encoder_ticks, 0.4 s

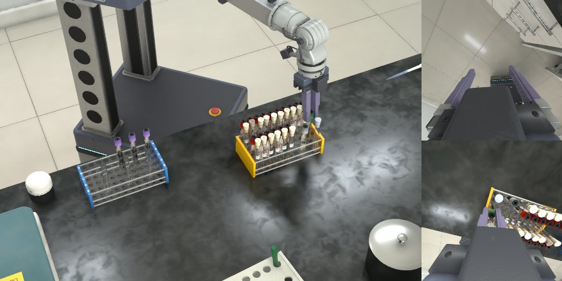R joints 27 148 148 0 -84 5, 692 -501 101, 9 -6 -99, -54 -84 0, 15. L joints 0 158 185 0 -90 0, 793 170 100, 0 0 -100, 0 -100 0, 80. Torso joints 649. Camera 930 -1725 1284, -27 64 -72, 93 36 -2
2356,148,148,2042,1093,2110,15,2048,158,185,2048,1024,2048,80,649

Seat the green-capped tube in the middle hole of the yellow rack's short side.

2356,148,148,2042,1093,2110,30,2048,158,185,2048,1024,2048,80,649
